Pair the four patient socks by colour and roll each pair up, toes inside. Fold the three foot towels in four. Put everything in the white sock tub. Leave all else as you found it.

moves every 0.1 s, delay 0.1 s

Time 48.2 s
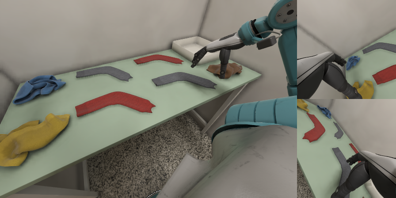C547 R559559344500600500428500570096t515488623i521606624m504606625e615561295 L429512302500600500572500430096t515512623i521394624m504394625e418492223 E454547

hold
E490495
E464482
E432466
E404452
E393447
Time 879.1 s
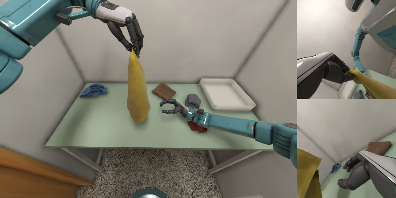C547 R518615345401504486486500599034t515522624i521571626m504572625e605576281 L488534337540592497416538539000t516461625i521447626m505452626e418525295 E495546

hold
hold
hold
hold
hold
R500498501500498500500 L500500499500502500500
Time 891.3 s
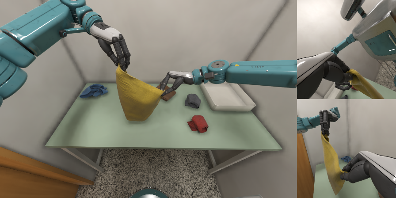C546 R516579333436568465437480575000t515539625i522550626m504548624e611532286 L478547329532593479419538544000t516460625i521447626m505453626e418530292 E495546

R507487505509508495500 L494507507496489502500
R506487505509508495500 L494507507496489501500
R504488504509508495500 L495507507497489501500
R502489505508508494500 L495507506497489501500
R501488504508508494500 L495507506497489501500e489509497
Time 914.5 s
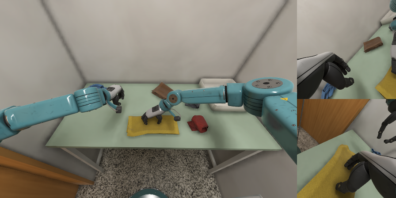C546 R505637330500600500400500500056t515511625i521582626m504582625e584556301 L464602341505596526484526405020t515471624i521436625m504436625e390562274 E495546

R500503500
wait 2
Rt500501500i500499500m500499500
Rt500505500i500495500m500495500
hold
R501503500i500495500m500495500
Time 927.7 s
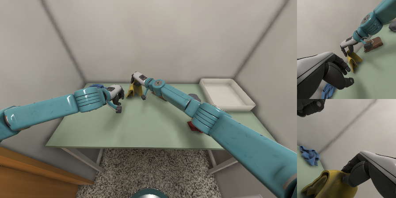C546 R475609388452572549449431551003t510534624i522550625m504554628e553578296 L464602341505596526483526405020t515471624i521436625m504436625e391562274 E495546

R509513491499500499500
R509514491499500499500
R509514491499500499500
R509515491498500498500
R508514492
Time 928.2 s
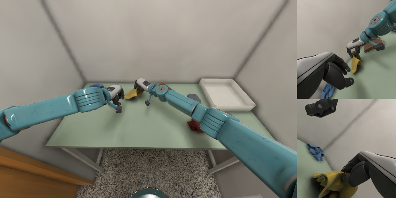C546 R480616383453574547448433553003t510534624i522550625m504554628e560582294 L464602341505596526483526405020t515471624i521436625m504436625e391562274 E495546

R508513493499500499500
R507513493499500499500
R505509495499500499500
R503507497
R501504498
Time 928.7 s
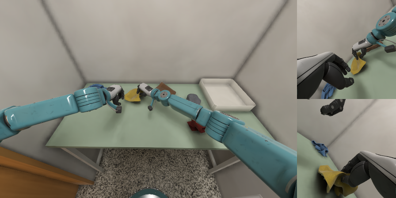C546 R484623379454577545446436554003t510534624i522549625m504554628e564584293 L464602341505596526483526405020t515471624i521436625m504436625e391562274 E495546

hold
hold
hold
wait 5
Re499503498
Re498506496
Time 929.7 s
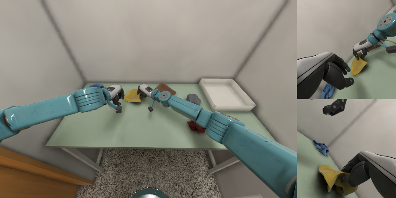C546 R484624379455577545446436554003t510534624i522549625m504554628e564584292 L464602341505596526483526405020t515471624i521436625m504436625e391562274 E495546

Re497508495
R500499500e497507495
R500494500500500499500e502500499
R499487499499499499500e505498501
R500477498498500498500i496477488e504504497
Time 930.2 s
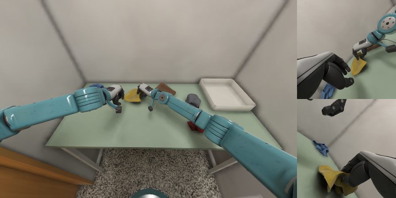C546 R484622379455577545445436554003t510534624i522549625m504554628e564587290 L464602341505596526483526405020t515471624i521436625m504436625e391562274 E495546

R503471498497500497500e502507494
R506466499497501496500e503503497
R507465498496501496500
R508468497496502496500
R509472495496502496500
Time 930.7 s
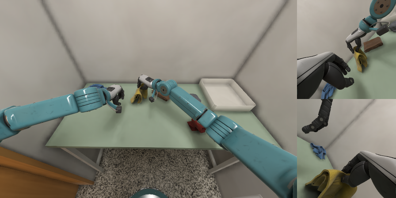C546 R487606378460582541442443559003t510533624i522550625m504553628e566588289 L464602341505596526484526405020t515471624i521436625m504436625e390562274 E495546

R511476494495502496500
R514479494495502496500
R518480492495503495500
R521481489495504495500
R525482488494505495500t509534485
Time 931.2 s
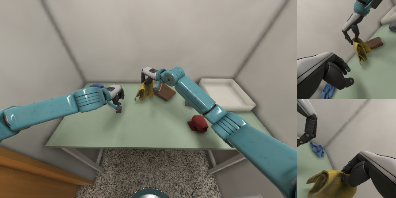C546 R495595374469588535441453566003t510533624i521549625m504553628e571585291 L464602341505596526483526405020t515471624i521436625m504436625e390562273 E495546

R528484487494506495500
R531484486494507495500
R533486485494508495500
R534488486493508495500t509535485
R534490487493508496500
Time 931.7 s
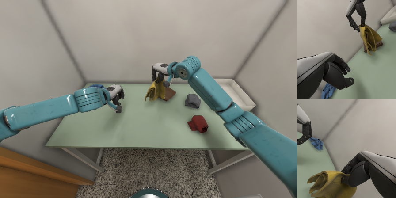C546 R511587366481594529447466577003t509533624i521548625m504553627e581582290 L464602341505596526483526405020t515471624i521436625m504436625e390562274 E495546

R533493488494507496500
R533495488494507497500
R532497489494507497500
R532499490495507498500
R531500491495507498500
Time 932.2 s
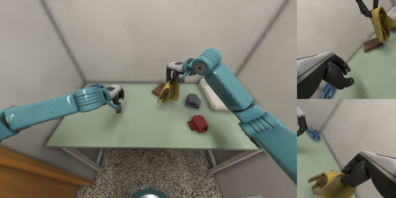C546 R529584359490597520456477587003t509532624i521548625m504553627e591580288 L464602341505596526483526405020t515471624i521436625m504436625e390562274 E495546

R532500491495507498500
R532500491495506498500
R533500491495506498500
R533500491494507498500
R533499492495507498500
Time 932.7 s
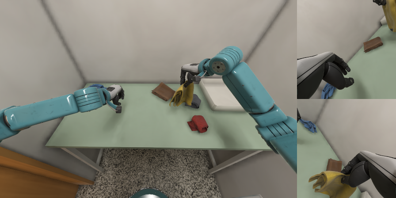C546 R546584354495599513466486593003t508532624i521547625m504552627e601578282 L464602341505596526483526405020t515471624i521436625m504436625e390562274 E495546

R533499493495507498500
R534500493495507498500
R534500493495507498500m501484492
R534500493495507498500e518489488
R534499493495507499500
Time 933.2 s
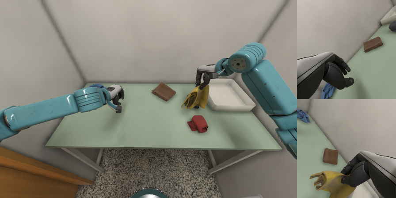C546 R564584350499600504478495598003t508532624i521546624m505552627e609574277 L464602341505596526483526405020t515471624i521436625m504436625e390562274 E495546

R534500494495506499500m500483491
R533500495495506499500
R533500495496507498500
R533501495496507499500t511537484
R534502495496506499500
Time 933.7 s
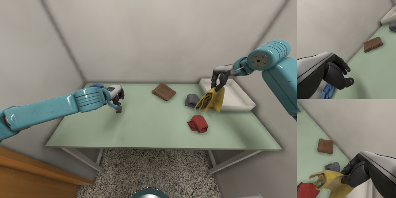C546 R582584346501600496490504599002t508531624i521546624m505552627e617569270 L464602341505596526483526405020t515471624i521436625m504436625e391562273 E495546

R534503496496506499500
R533505496496506499500
R533506496496506500500
R533507496496506500500
R534509497496507500500
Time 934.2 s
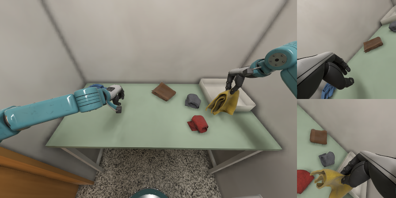C546 R599587344500599489501511599002t507531624i521545624m505552627e623566264 L464602341505596526483526405020t515471624i521436625m504436625e391562274 E495546

R533510497496507500500
R533511497496506500500
R533512497496506500500
R531511498497506500500
R527510499497505500500
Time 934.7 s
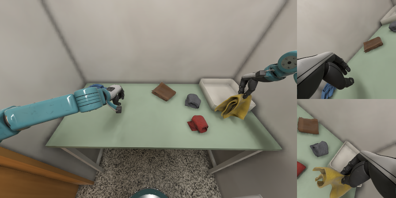C546 R617592342498598482513518598002t507531624i521545624m505552627e626563260 L464602341505596526483526405020t515471624i521436625m504436625e390562274 E495546

R521508499498503500500
R514505499499503499500
R507502499499502499500
R502501500
hold
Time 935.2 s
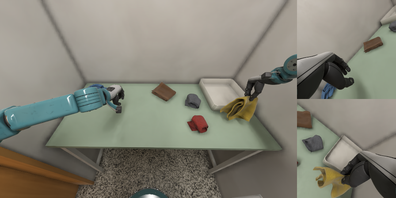C546 R625595341497598479518521596002t507531624i521545624m505552627e626563259 L464602341505596526484526405020t515471624i521436625m504436625e390562274 E495546

R500500500
hold
hold
hold
hold
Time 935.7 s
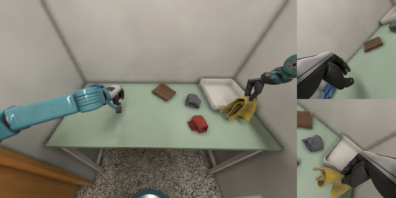C546 R625595342497598479518521596002t507531624i521545624m505552627e626563259 L464602341505596526484526405020t515471624i521436625m504436625e390562274 E495546

hold
hold
hold
hold
hold
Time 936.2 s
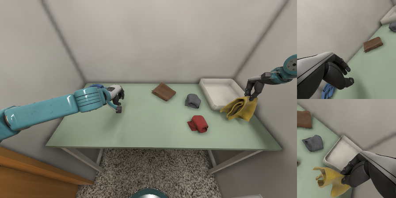C546 R625595341497598479518521596002t507531624i521545624m505552627e626563259 L464602341505596526483526405020t515471624i521436625m504436625e391562274 E495546

hold
hold
R500500496500499501500
R500500492
R500500486501499500500
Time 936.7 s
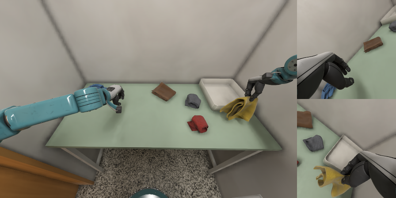C546 R625595340496598479517521596002t507531624i521545624m505552627e627562258 L464602341505596526483526405020t515471624i521436625m504436625e391562273 E495546

R500500481502498500500
R500500478
R499500477501497500500e510487473
R498501477501497500500e506498474
R499502476501497500500
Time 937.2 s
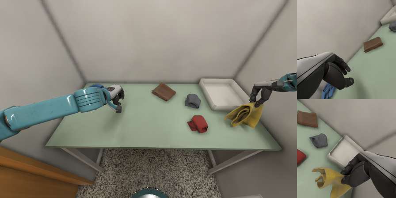C546 R624595330498598482513518598002t507531624i521545624m505552627e632556246 L464602341505596526483526405020t515471624i521436625m504436625e390562274 E495546

R500502475501497500500
R500501474501498500500
R500501475501498500500
R500502475501498500500
R500503475501498500500
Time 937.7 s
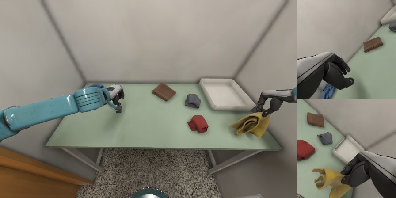C546 R624596317498599485509515599002t507531624i521545624m505552627e630568234 L464602341505596526483526405020t515471624i521436625m504436625e390562274 E495546

R500503475501498500500
R499502475501498500500
R499503474501497500500
R500504472502497500500
R500505471502498500500
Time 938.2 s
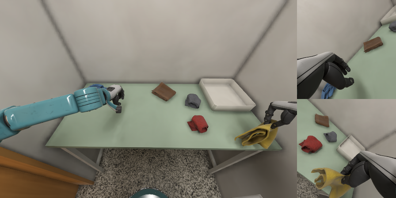C546 R624598304499599488504512599002t507531624i521545624m505552627e625579223 L464602341505596526483526405020t515471624i521436625m504436625e390562274 E495546

R499506471502498500500
R499507473501498500500
R500507475501498500500
R500508477501498500500
R500509480501498500500
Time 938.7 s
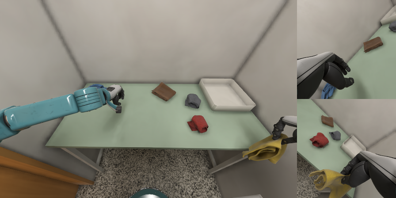C546 R624601289500600492501508600002t507531624i521545624m505552627e616587210 L464602341505596526483526405020t515471624i521436625m504436625e390562274 E495546

R500510484501499500500
R500513489
R499516492
R499521493
R500525493
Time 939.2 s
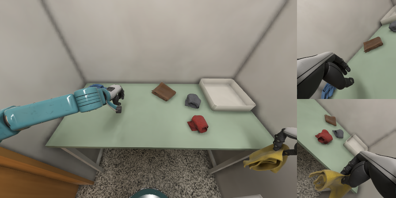C546 R624608283500600493500507600002t507531624i521545624m505552627e609591202 L464602341505596526484526405020t515471624i521436625m504436625e390562274 E495546

R500528494
R500528496
R500525498
R500522500
R500520507498500500500
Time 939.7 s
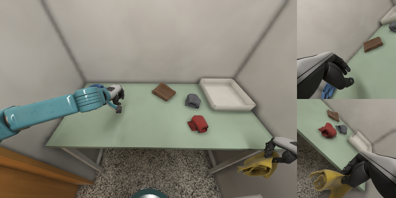C546 R624622280500600493500507600002t507531624i521545624m505552627e601595198 L464602341505596526484526405020t515471624i521436625m504436625e391562274 E495546

R500517514496500500500
R500514522494500500500
R500512526493500500500
R500509527494500500500
R500505525495500500500
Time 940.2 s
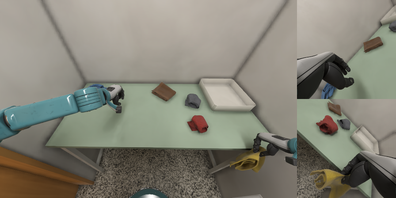C546 R624630290499599484500516599002t507531624i521545624m505552627e606596206 L464602341504596526484526405020t515471624i521436625m504436625e390562274 E495546

R499503524495500499500
R499502525495500499500
R500501526495500500500
R500501526495500500500
R500501525496500500500
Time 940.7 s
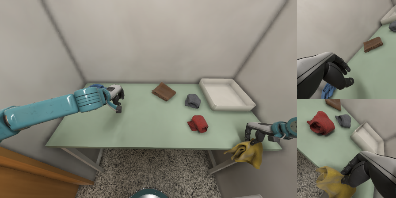C546 R624631303500597475500525597002t507531624i521545624m505552627e613594221 L464602341504596526484526405020t515471624i521436625m504436625e391562274 E495546

R500501525496500500500
R500501526496500500500
R500502526497500500500
R500502525498500500500
R500502525498500500500
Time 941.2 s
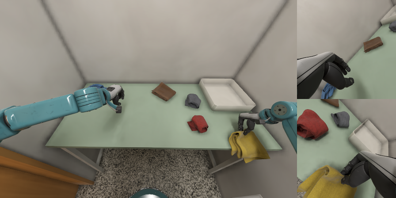C546 R624632316499595468500532595002t507531624i521545624m505552627e616590238 L464602341504596526484526405020t515471624i521436625m504436625e391562274 E495546

R500501525497500499500
R500501525
R500501523498500500500
R499502520
R499502516499500500500
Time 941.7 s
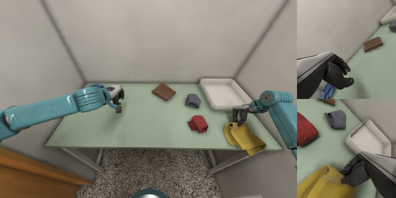C546 R624633328499593463500537593002t507531625i521545624m505551627e615588253 L464602341504596526484526405020t515471624i521436625m504436625e391562274 E495546

R500501511
R500500506
hold
hold
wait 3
R500501500
